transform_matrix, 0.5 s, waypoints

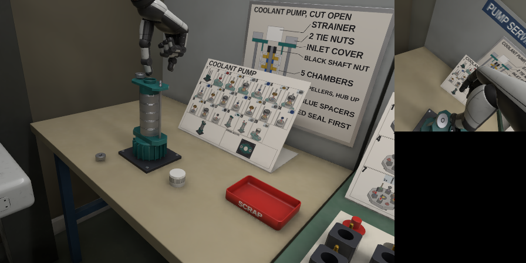R 593 -50 276, 0 0 -100, 100 7 0, 45, tips 18 21 176, 21 112 178, 9 62 105, -14 57 93, -31 56 84. Base. Camera 46 -711 457, 68 61 -41, 69 -72 7
matrix: -0.072 0.997 -0.003 0.593 0.997 0.072 0.002 -0.050 0.003 -0.003 -1.000 0.276; gripper: 0.045; thumb: 0.018 0.021 0.176; index: 0.021 0.112 0.178; middle: 0.009 0.062 0.105; ring: -0.014 0.057 0.093; little: -0.031 0.056 0.084
base: 0.000 0.000 0.000

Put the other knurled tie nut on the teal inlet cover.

matrix: -0.073 0.997 -0.001 0.532 0.997 0.073 -0.001 -0.034 -0.001 -0.002 -1.000 0.289; gripper: 0.047; thumb: 0.021 0.019 0.177; index: 0.021 0.113 0.178; ring: -0.014 0.058 0.093
base: 0.000 0.000 0.001
